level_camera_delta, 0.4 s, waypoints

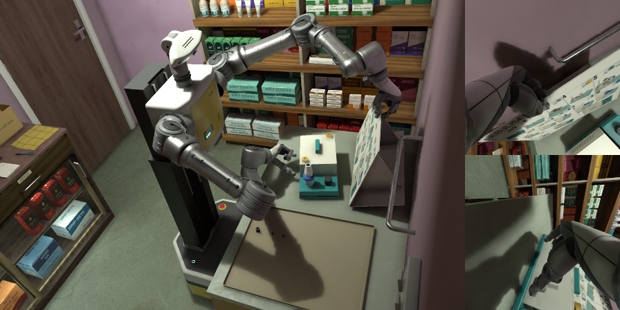R 62 1134 1207, 75 64 -14, 18 0 98, 74, tips 9 -10 133, 17 112 134, 7 47 81, -11 43 72. L 384 875 1127, -28 96 8, -91 -29 29, 0, tips 17 -43 134, 25 -56 135, 6 -56 135, -11 -46 60. Base. Camera 1168, -12 65 75, 98 18 0

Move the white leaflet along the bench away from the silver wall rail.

R500500499500500500499t500500500i500500500m500500499r500500500 L500427501500500501500t501469484i496518492m499515491r500501501 B500500500
